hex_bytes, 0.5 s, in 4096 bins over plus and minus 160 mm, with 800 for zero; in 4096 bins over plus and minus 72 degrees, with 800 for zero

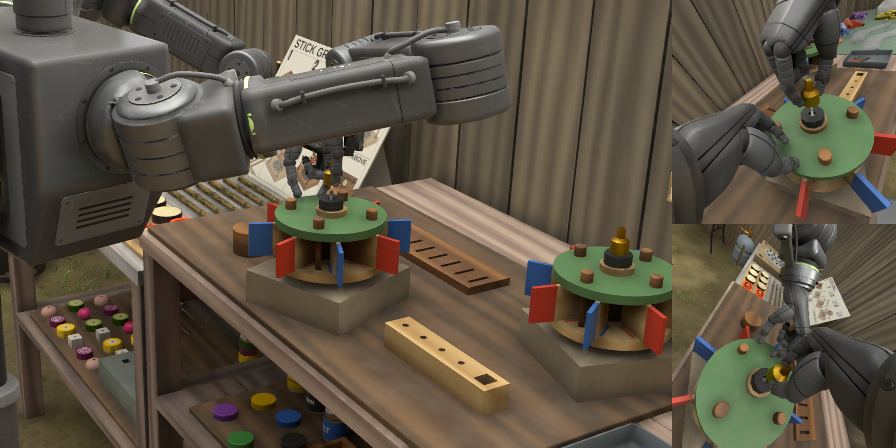R 11 500 1497, 0 100 0, -18 1 98, 10, tips 13 22 104, 13 52 105, 6 38 53, -9 35 47, -18 35 43. L -22 543 1549, 0 91 -42, -100 0 -1, 12, tips 12 -22 105, 12 -56 105, 5 -37 63, -8 -34 56, -18 -33 50. Base. Camera 705, 1 36 93, 100 -3 0

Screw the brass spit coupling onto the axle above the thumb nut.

80180181F800800800FFF800800800800800800800800800800800800800800800800800800800800800D8E800800800800800800800800800800800800800800800800800800
